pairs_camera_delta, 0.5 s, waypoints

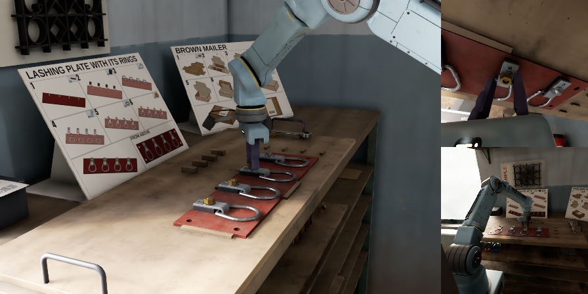R 69 26 1100, 3 96 27, -17 -26 95, 32. Base. Camera 1187, -2 -96 -26

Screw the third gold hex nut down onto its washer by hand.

position x=-12 y=+3 z=-10 rotation rx=-1.8 ry=-60.9 rz=-16.6 | base forward=+0 left=+0 turn_left=+0.0
